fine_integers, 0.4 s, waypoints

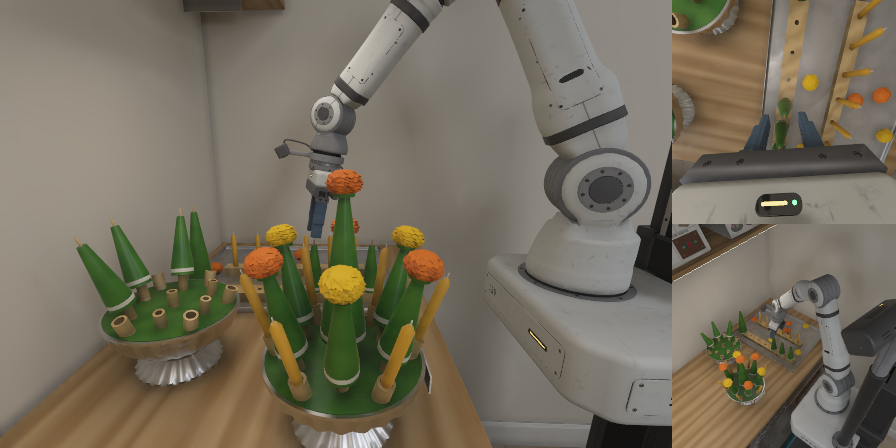R 510 -125 963, 17 4 -98, 25 -97 0, 40. Base. Camera 441 547 1156, 3 -96 -26, -100 -4 0
50995,-12486,96280,-30816,-3939,-2763,4019,0,0,0

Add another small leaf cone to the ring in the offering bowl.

50957,-12593,90351,-30796,-3932,-2784,3219,2,-1,0
